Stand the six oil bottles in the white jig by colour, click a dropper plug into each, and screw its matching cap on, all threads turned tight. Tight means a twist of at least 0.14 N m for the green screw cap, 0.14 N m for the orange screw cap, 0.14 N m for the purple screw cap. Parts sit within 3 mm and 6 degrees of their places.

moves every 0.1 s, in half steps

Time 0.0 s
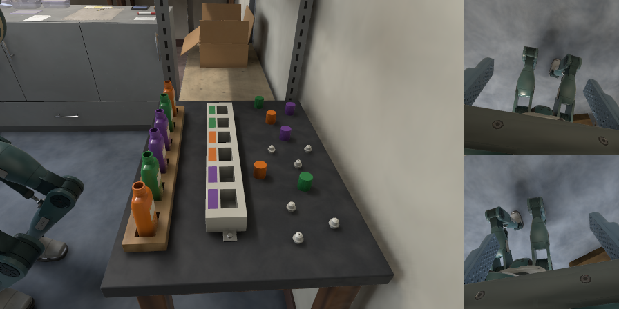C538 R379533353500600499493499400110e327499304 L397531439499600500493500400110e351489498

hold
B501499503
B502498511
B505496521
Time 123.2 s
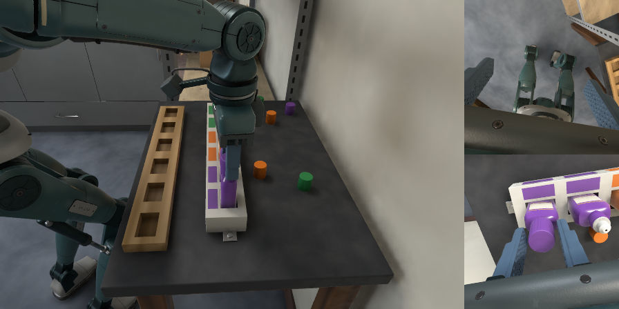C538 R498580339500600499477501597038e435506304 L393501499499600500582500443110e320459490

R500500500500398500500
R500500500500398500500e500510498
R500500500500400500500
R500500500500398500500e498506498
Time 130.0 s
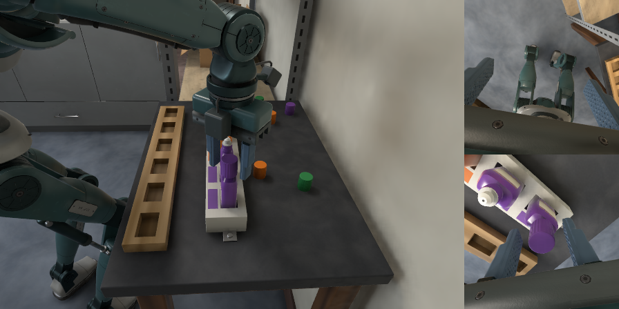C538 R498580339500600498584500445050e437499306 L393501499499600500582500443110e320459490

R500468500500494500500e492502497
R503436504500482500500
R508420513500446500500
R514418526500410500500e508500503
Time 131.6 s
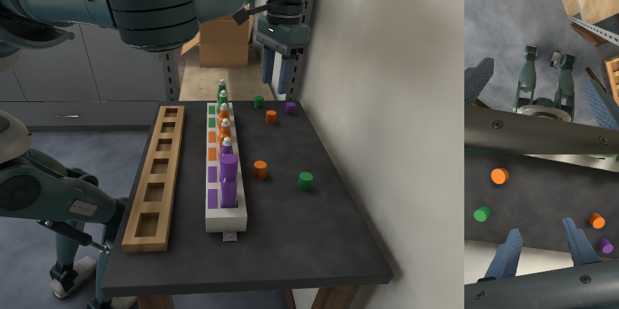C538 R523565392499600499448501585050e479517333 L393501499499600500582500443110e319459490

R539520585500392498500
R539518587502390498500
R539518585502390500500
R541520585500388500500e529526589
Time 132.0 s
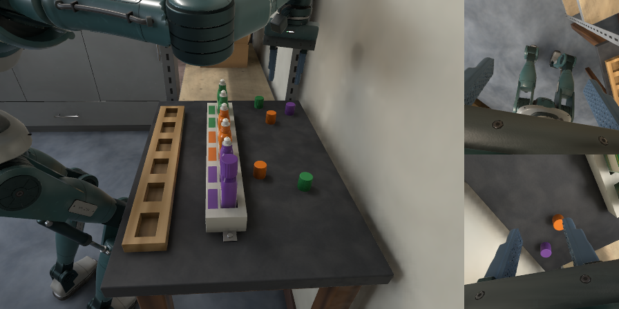C538 R532570411499600499402499519050e489527352 L393501499499600500582500443110e319459490

R538524583500390498500
R538528583502388498500
R536542578502390500500
R532554570500390498500
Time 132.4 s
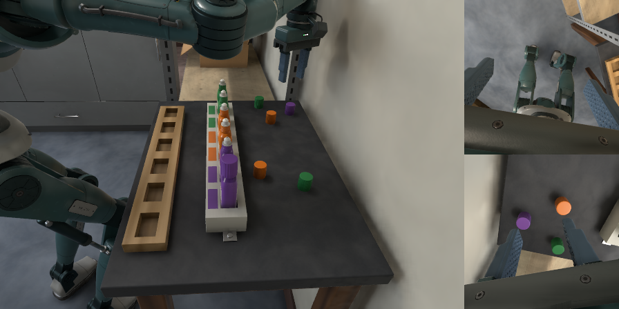C538 R539575427499600499414498449050e493531372 L393501499499600500582500443110e320459490

R526568557500390498500
R520578542502394500500
R513572522502420500500
R507558509500450498500
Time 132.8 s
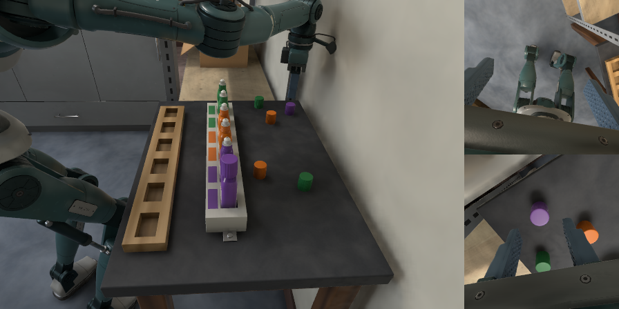C538 R544591438499600499476498403050e492536386 L393501499499600500582500443110e320459490

R503530504500476498500
R500510500
hold
hold
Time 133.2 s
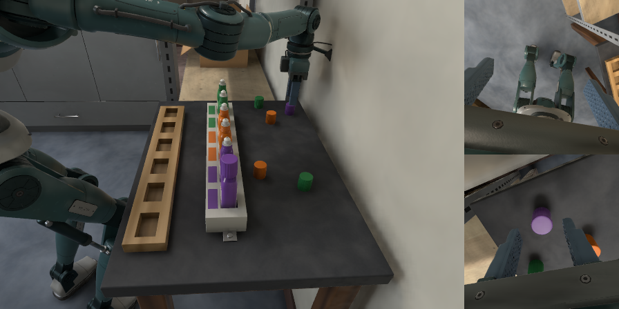C538 R544597439499600498492498400050e492537386 L393501499499600500582500443110e320459490

R500520500
R500538500
R500540500
R500532500500500500485
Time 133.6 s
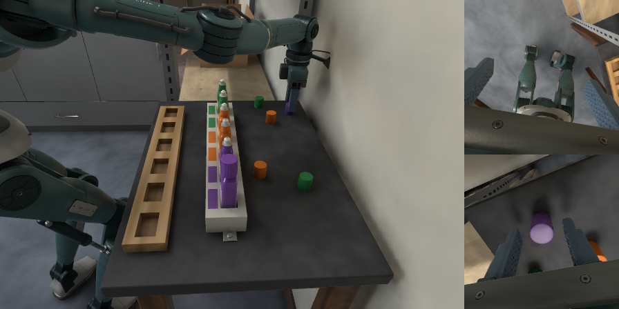C538 R544603439499600498492498400050e491539388 L393501499499600499582500443110e320459490

R500520500
R500510500
R500504500
hold
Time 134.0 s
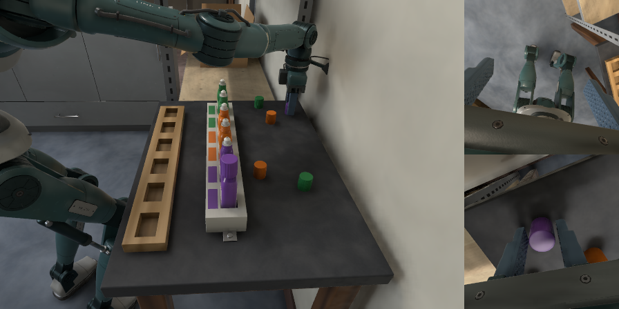C538 R544606439499600498492498400035e491540388 L393501499499600500582500443110e320459490

R500500500500500500483
hold
hold
R500500500
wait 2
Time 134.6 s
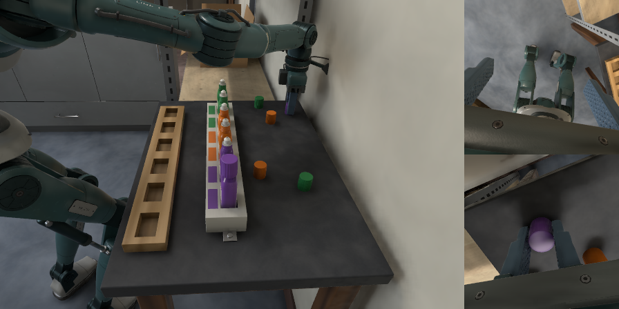C538 R544606439499600498492498400027e491540388 L393501499499600500582500443110e320459490

R499472496500496500500
R495442491500492500500
R484428474500488500500
R473430453500486500500
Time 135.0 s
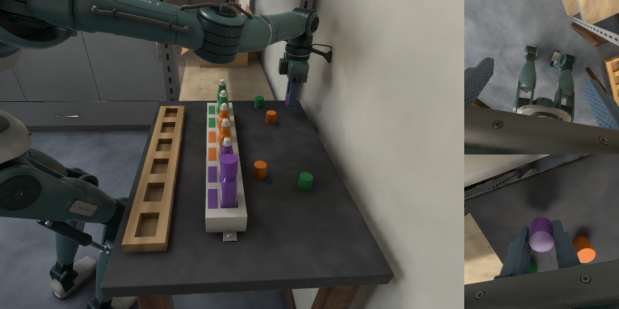C538 R543598437500600499496499400027e492537381 L393501499499600499582500443110e320459490

R464442434500484502500
R458456423500482502500
R454468418500482502500
R451474416500482502500
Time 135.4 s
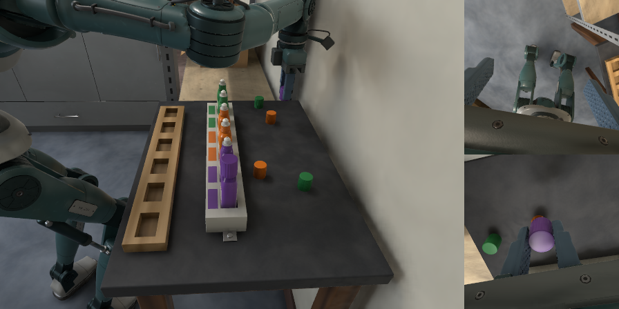C538 R534585420501600499510499401027e491531359 L393501499499600499582500443110e320459490

R451476416500484502500
R453476416498484502500
R453476414498482502500
R453476416500482502500
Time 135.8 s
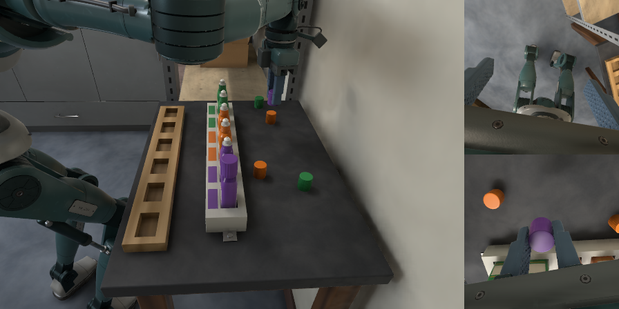C538 R524579402500600499523499403027e484522340 L393501499499600499582500443110e320459490

R451474414500482502500
R451474416500484500500
R453476416500484500500e431456431
R453474416500482502500
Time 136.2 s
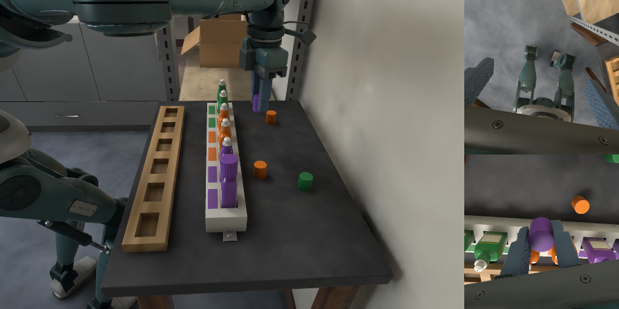C538 R513574383501600499536499407027e470510323 L393501499499600499582500443110e320459490

R454474418500482502500
R454474418498484500500
R454474418498484500500
R456478421500484502500e415482460
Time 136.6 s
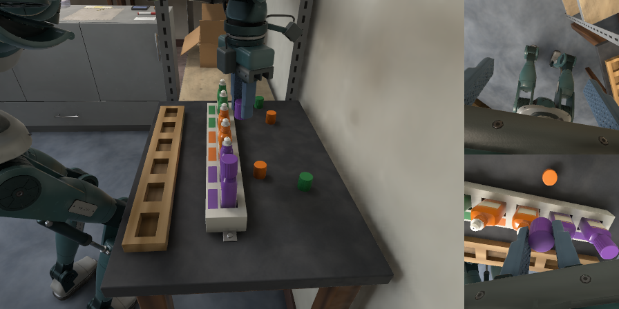C538 R504568367501600499547498411027e452502312 L393501499499600499582500443110e320459490

R465496440500488502500e437494473
R478514463
R491514483498496500500
R497506494
